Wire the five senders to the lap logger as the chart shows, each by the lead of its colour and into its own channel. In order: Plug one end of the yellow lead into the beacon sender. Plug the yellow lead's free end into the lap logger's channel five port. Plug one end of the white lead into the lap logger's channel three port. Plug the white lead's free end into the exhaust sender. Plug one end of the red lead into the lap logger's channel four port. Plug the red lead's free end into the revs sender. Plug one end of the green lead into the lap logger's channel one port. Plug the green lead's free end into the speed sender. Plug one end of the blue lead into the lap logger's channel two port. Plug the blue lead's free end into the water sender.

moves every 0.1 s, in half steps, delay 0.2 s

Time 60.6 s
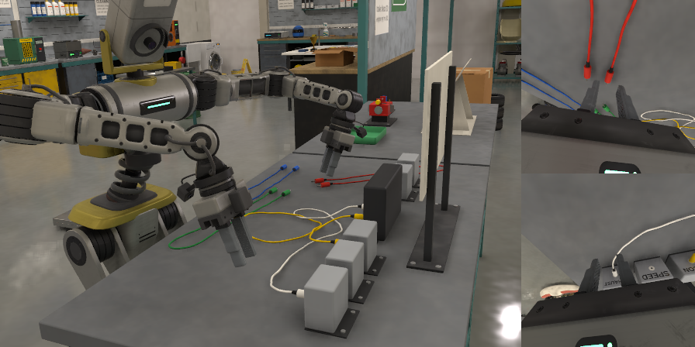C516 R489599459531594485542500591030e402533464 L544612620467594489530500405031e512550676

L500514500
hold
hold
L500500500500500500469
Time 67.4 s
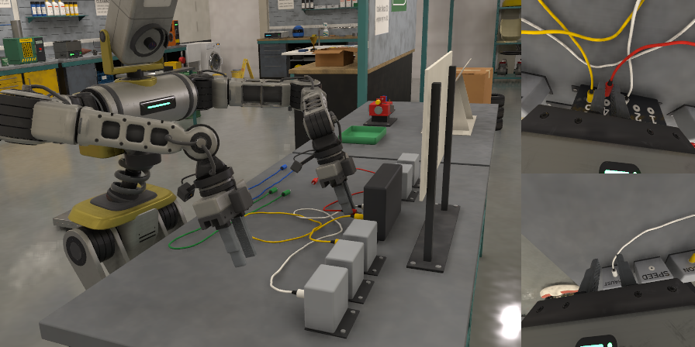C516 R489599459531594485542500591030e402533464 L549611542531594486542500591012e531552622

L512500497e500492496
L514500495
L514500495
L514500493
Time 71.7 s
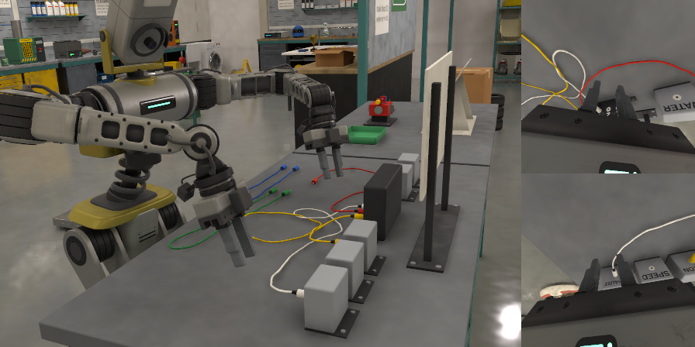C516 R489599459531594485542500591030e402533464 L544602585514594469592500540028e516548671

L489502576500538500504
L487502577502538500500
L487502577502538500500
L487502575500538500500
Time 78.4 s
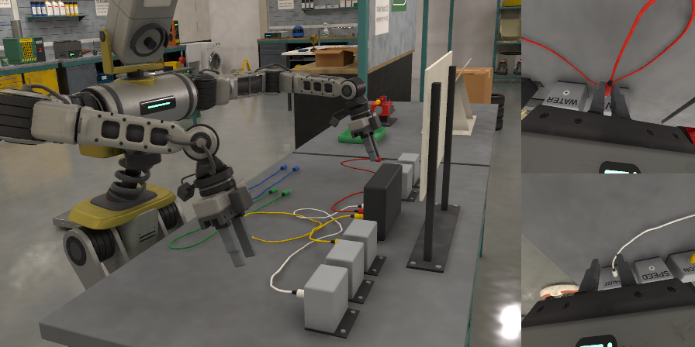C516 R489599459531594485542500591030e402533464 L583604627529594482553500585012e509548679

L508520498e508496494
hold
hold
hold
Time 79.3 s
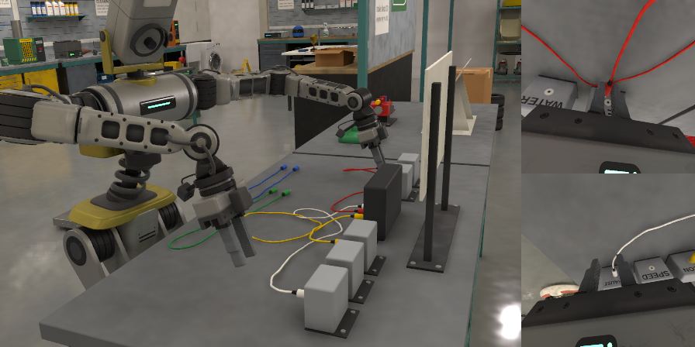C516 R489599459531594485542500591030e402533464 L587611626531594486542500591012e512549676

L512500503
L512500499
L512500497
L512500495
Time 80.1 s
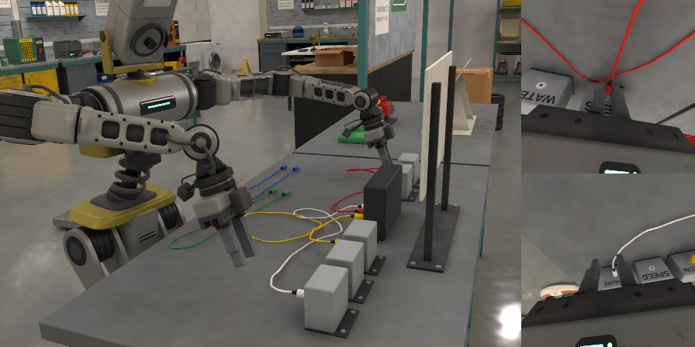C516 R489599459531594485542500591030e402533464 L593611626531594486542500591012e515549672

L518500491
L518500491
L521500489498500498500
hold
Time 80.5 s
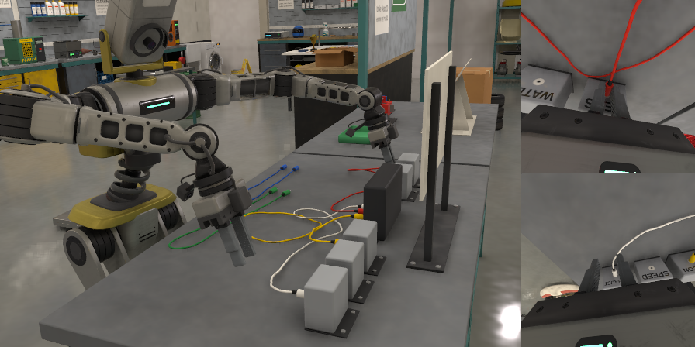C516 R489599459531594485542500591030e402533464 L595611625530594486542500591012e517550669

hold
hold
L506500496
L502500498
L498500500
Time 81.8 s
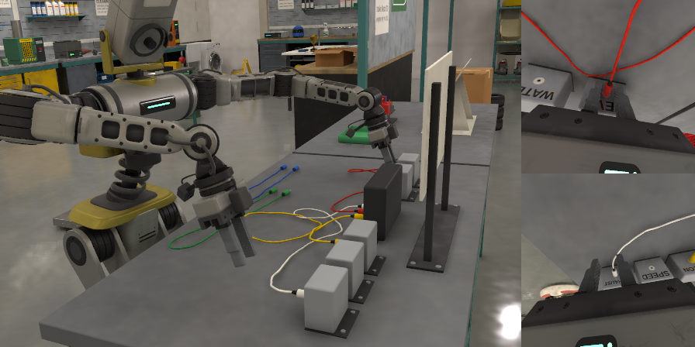C516 R489599459531594485542500591030e402533464 L595611625531594486542500591024e516550670

hold
L492484504
L484466505
L472456503500494500500
L460460494500488502504
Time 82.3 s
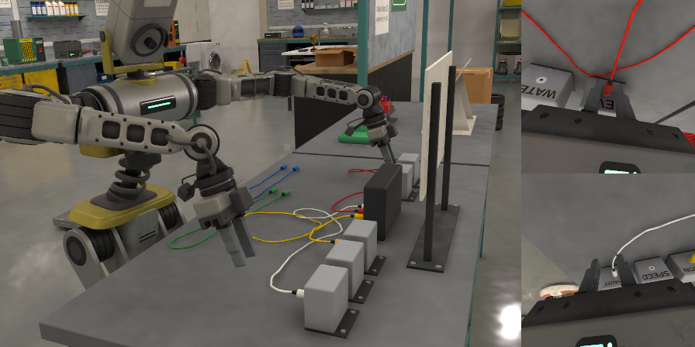C516 R490599459531594485542500591030e402533464 L594608625531594486542500591024e516549671

L445476476500480502500
L436492457500470500500
L430500449500464500500
L428502447500464500500
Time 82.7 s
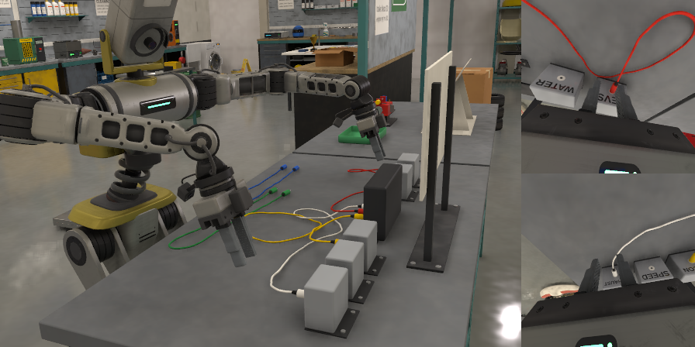C516 R489599459531594485542500591030e402533464 L583602622532594490531500595028e512548676

L426502447500464500500
L426502449500462502500
Re500500500 L426502449500462502500e523494471
L426502447500462502500
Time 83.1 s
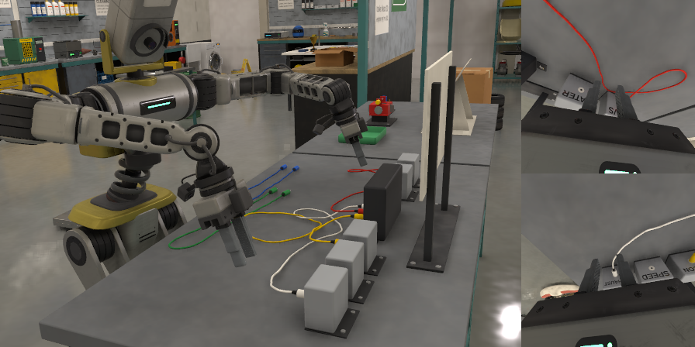C516 R489599459531594485542500591030e402533464 L568602611535594499504500600028e513548675

L426500447498462500500
L424502449498462500500
L424500449500464502500
L424500447500464502505
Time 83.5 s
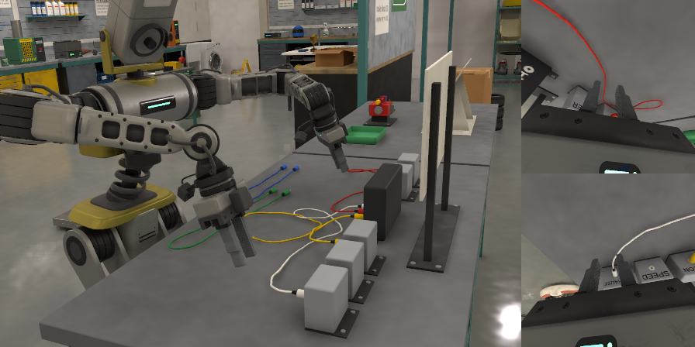C516 R489599459531594485542501591030e402533464 L551602599534594508476500597028e519547667

L426502447500462500500e533498423
L426502449500462500497e530496419
L430500451500466500500
L436500457500468502500
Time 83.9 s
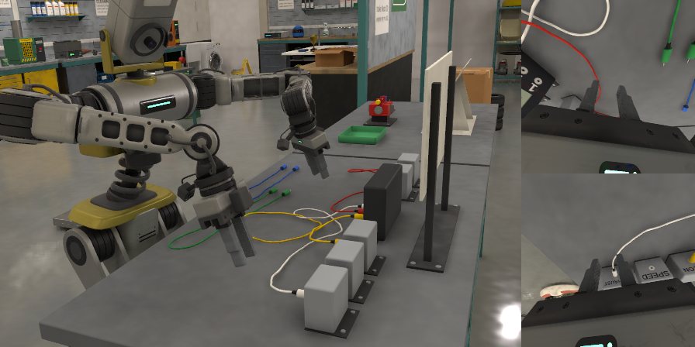C516 R490599459531594485542501591030e402533464 L535602588530594517450500587033e526548652

Re500502500 L449500466500474502500e511494440
L467502477500484500500e508484460
Re500500500 L485500487498492500500e503486480
hold
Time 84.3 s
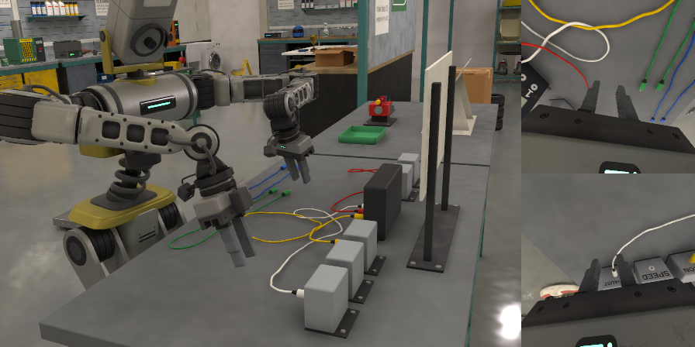C516 R489599459531594485542501591030e402533464 L523602579525594523433500574030e530548636

hold
L500500500500500500500
hold
B499500502
B496500511
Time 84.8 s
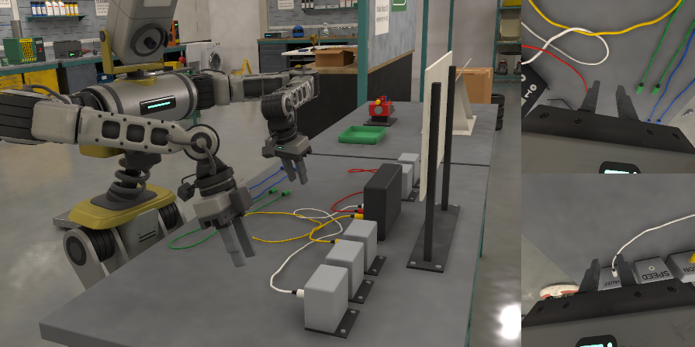C516 R489599459531594485542500591030e402533464 L521602578525594523431500573030e530546634

B490500528
B485499544
R502498504500498500500 L500500504 B483499553
B483499550
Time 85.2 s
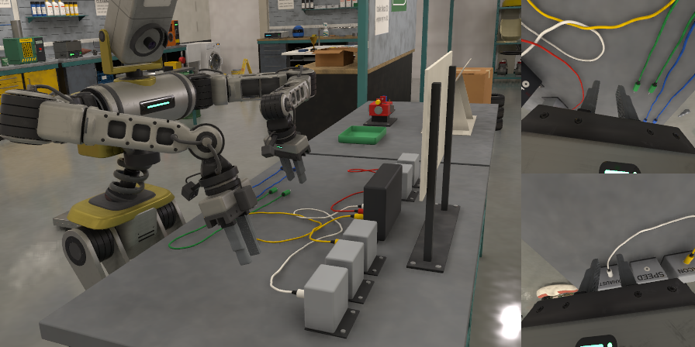C516 R493599463531594487539500592030e405533465 L520602583524594525428500570030e527546639

L500500500 B487500539
R498500498 B493500520
hold
R498502496 L502500496
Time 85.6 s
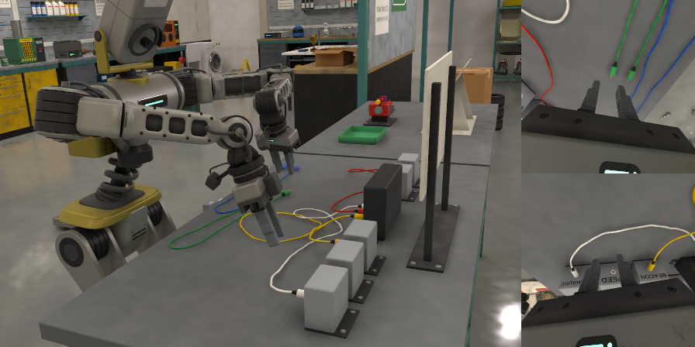C516 R504599480533594491524500597030e418533468 L514602603520594527419500559030e513546659

hold
hold
hold
hold
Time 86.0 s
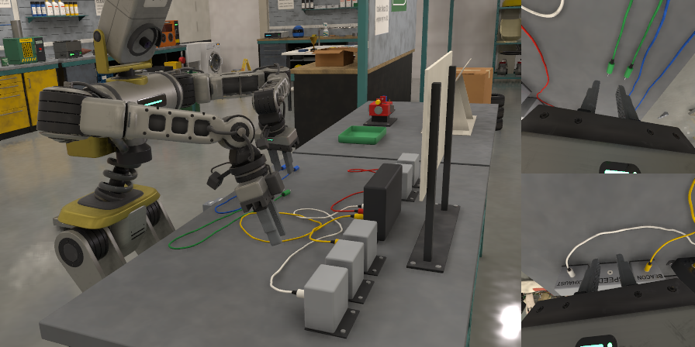C516 R504599480533594492523500597030e418533468 L513602603520594528419500558030e512546660

L500520502
L500540502
L502554502
L502560502
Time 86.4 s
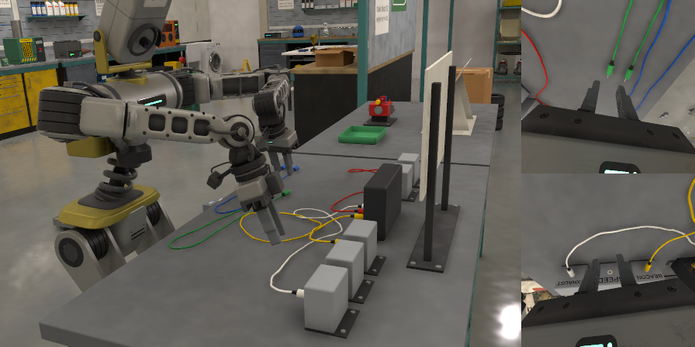C516 R505599480533594492523500597030e418533468 L513605604520594528419500558030e512547660

L500556502
L500544502
L500526500
L500510500
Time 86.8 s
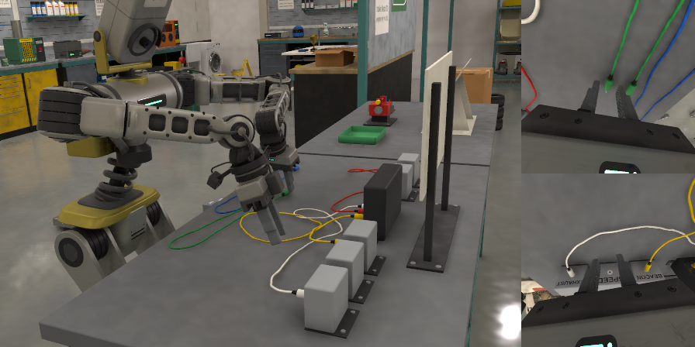C516 R505599480533594492523500597030e418533468 L513617604520594528419500558030e512553660

hold
hold
L500500500500500500470
hold
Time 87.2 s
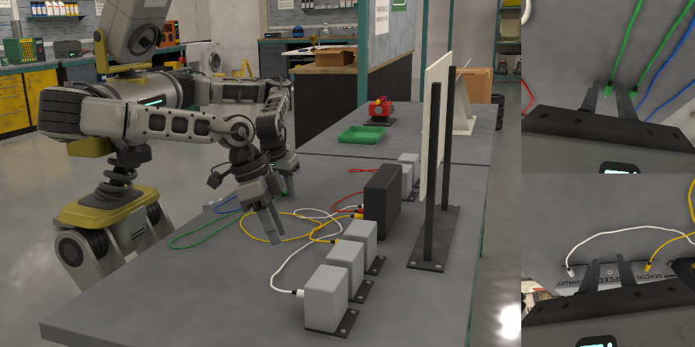C516 R505599480533594492523500597030e418533468 L514619604520594528419500558030e511554659

hold
hold
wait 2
L500488500500504500500
L500472498500510500500
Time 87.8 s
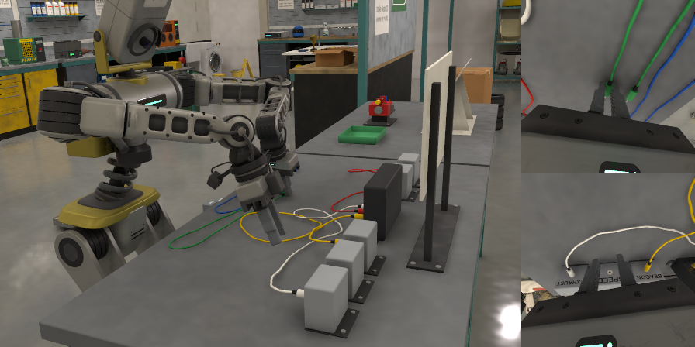C516 R505599480533594492523500597030e418533468 L514619604520594528419500558012e511554659

L504456496500518500500
L508448492500524500500e500470502
L517454487500526500500e502468500
L523466481500526500500
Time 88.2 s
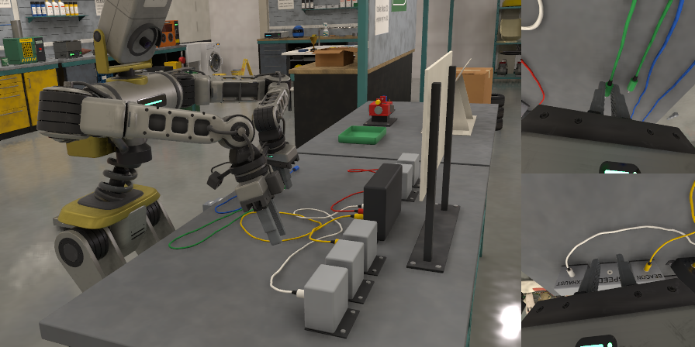C516 R505599480533594492523500597030e418533468 L514612604523594525425500566012e511552660

L521478483502522500500
L517484487500516500500
L508492492
hold
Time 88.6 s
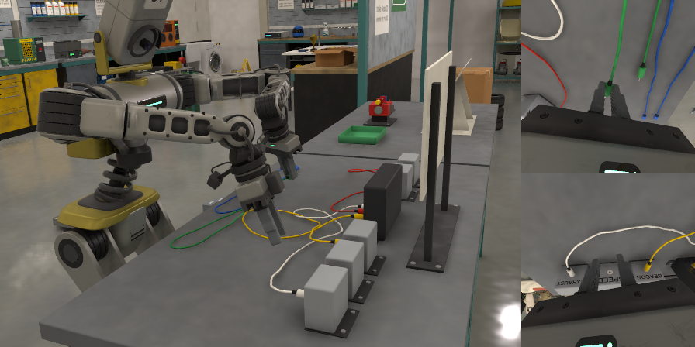C516 R505599480533594492523500597030e418533468 L519605600527594521439500579012e512546660

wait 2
L500500500
R498500502 L502500498500502500500
R493500512500494500500 L510500492500508500500
R489500524500486500500 L519500483500514500500
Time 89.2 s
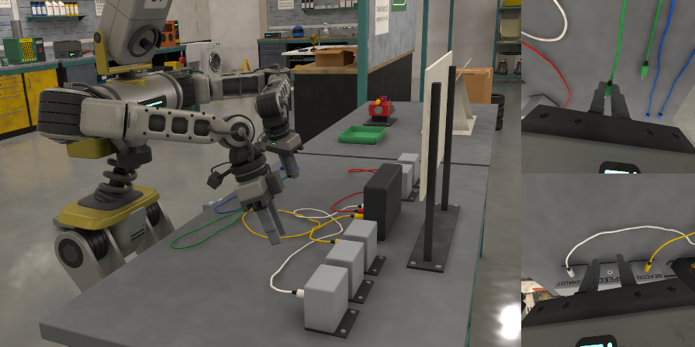C516 R504599481533594492523500597030e417533468 L519605599527594520440500580012e512546660

R482500541500476500500 L531498471500524500500
R476500553500470500500 L542498464500532500500
R471500561500466500500e484494495 L548496458500536498500
R469500565500464500500 L548496456500536498500
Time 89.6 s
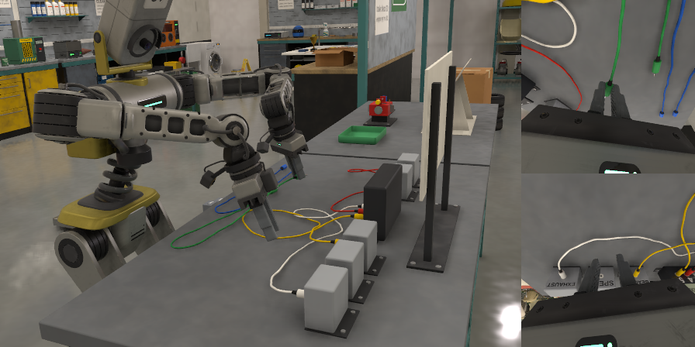C516 R501599487534594496510500599030e416534468 L524605595529594517451500587012e512546658

R467500565500464500500 L548498456500536500500
R467500565502462500500 L550498456498538500500
R469500565502462502500 L550496456498538500500
R469500567500464502500 L548498456500538500500e503492480
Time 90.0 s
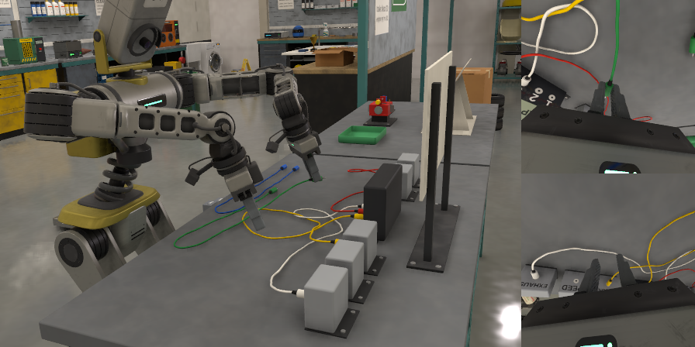C516 R494599503534594507480500598030e412533467 L536604584533594507480500598012e514546652

R467500567500464500500e504494502 L548498456500538498500
R467500565500464500500 L548496456500538498500
R467500565500462500500 L546496456500538500500
R467502565502462500500 L546502458498536500500
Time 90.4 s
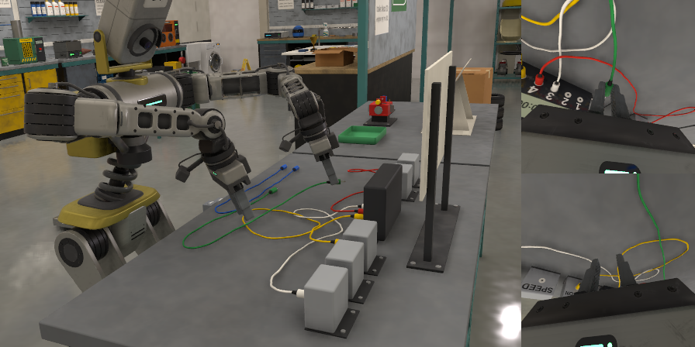C516 R487599515531594514457501590030e413533467 L546603576534594498505500600012e514545648

R467500565502464500500 L544514462498534500500
R467500565500464502500 L539528468500534498500
R467500563500464502500 L529534477500526498500
R469500557500468500500e524492511 L517534489500516500500
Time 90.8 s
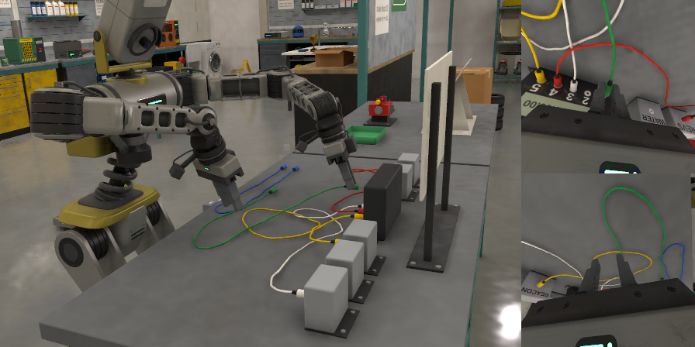C516 R479599531525594523431500572030e417533468 L557606566532594488535500594012e515548640

R476500545502474500500e520494509 L508520496500508500500
R485500531502482500500e516494509
R491502516e508498504
R496500504500498500500
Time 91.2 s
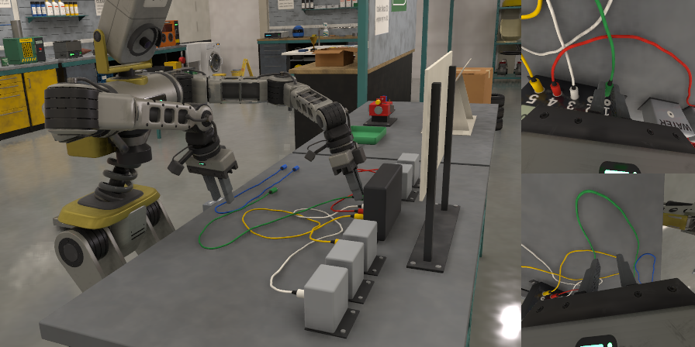C516 R474599541519594528418500557030e421531470 L559611565531594486542500591012e515550639

hold
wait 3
R502500500
R502500498
hold
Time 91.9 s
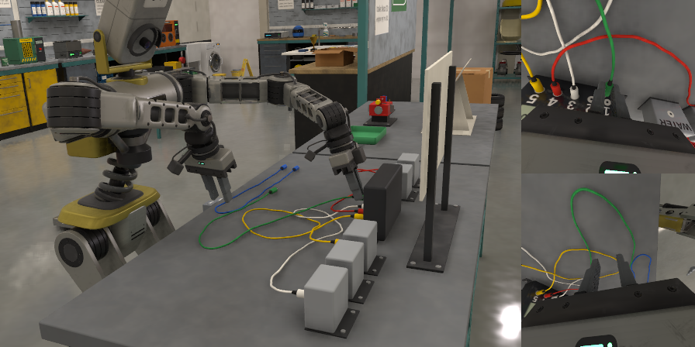C516 R474599542519594528417500556030e421531470 L559611565531594486542500591012e515550639

hold
hold
L504502502
L508502506
L510500506
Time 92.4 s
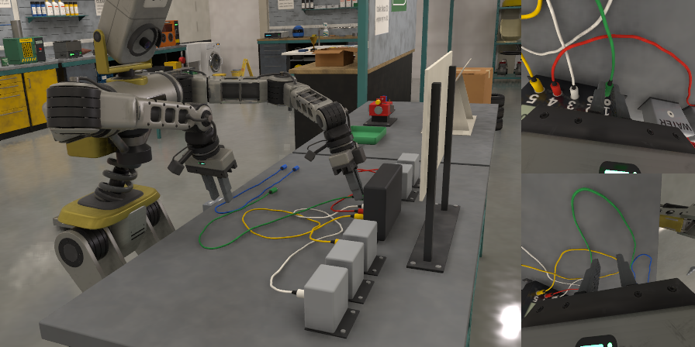C516 R474599542519594528417500556030e421531470 L559611565531594486542500591012e515550639

L512500503
L512500499
L512500495
L512500495
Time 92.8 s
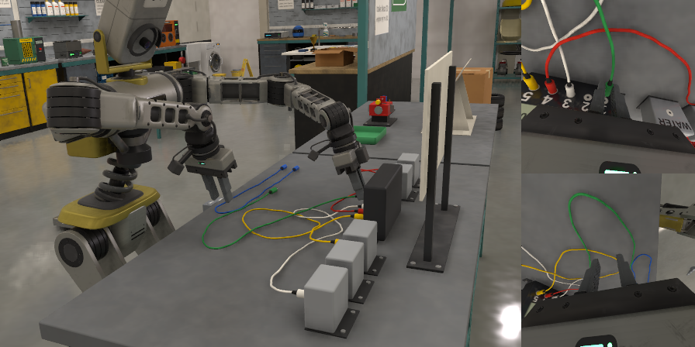C516 R474599542519594528417500556030e421531470 L562611565531594486542500591012e515551638

L512500495
L514500493
L514500493
L516500491
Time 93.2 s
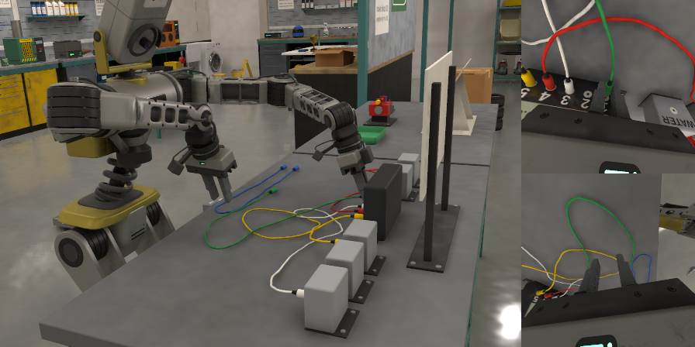C516 R474599542519594528417500556030e421531470 L564611564531594486542500591012e515551636

L518500491
L518500491
L518502491
L514500493
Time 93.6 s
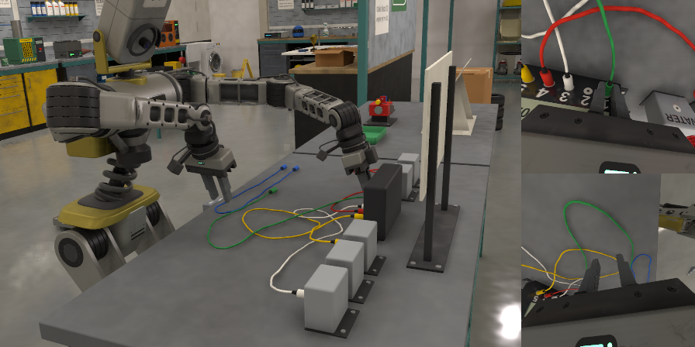C516 R474599542519594528417500556030e421531470 L566611563530594487542500591012e514551633

hold
hold
L508500496
L502500498
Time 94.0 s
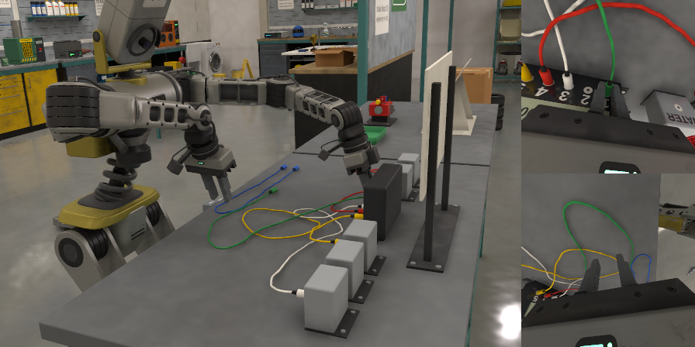C516 R474599542519594528417500556030e421531470 L567611563529595487542499591012e514552632

L498500500
L496500500
R500500500 L496500500
hold
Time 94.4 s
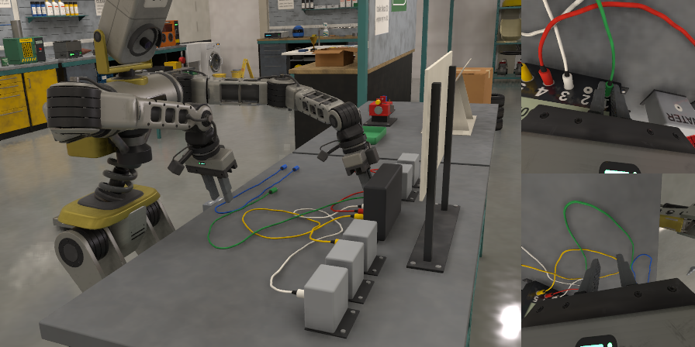C516 R474599542519594528417500556030e421531470 L567611563531594486542500591012e515552634

hold
L496500500500502502515
L496500500500502502512
L498500502500500500500
hold
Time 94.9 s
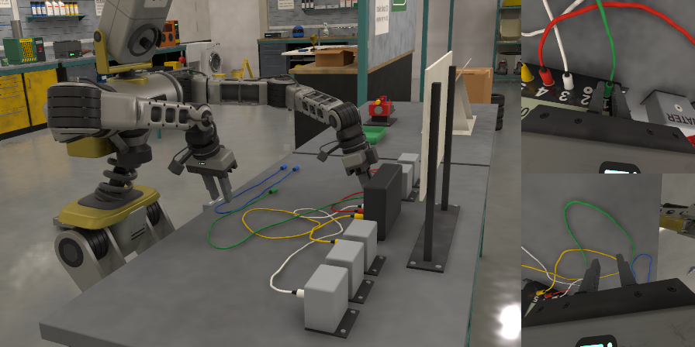C516 R474599542519594528417500556030e421531470 L566611563531594486542500591027e515552634

L500500500
hold
L496492502
L490476506e501482512
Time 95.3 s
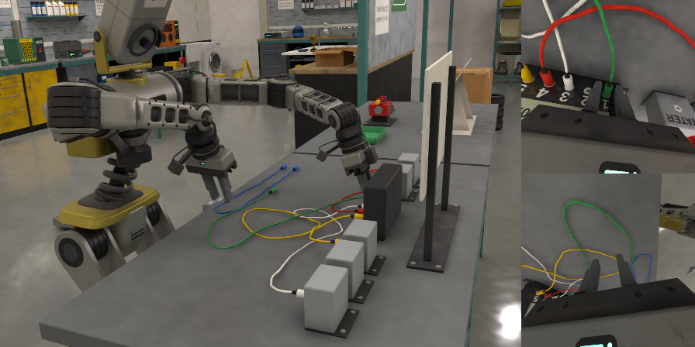C516 R474599542519594528417500556030e421531470 L566611563531594486542500591024e515552634

L481462513e503472522
L475456523
R506500510 L468464543500500500504
R513500529 L461478570
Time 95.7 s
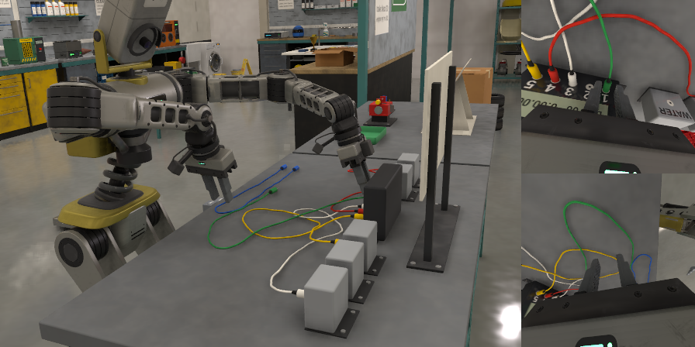C516 R474599542519594528417500556030e421531470 L563605565531594486542500591024e515548637

R524504553 L458492588
R535504576 L458498592
R540504588e591490564 L456498592
R540506594e587490570 L456498592
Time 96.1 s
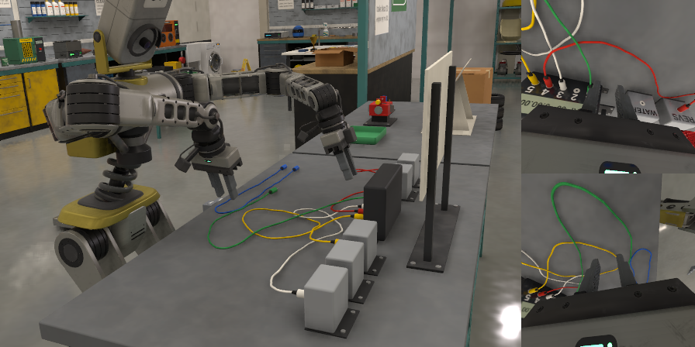C516 R479600552519594528417500556030e433531477 L553601583532594485542500591028e512546659

R540504594e581498578 L456498594
R540504594e572502581 L456500594
R542504592e564504583 L458500592
R542506592e556508585 L458498592
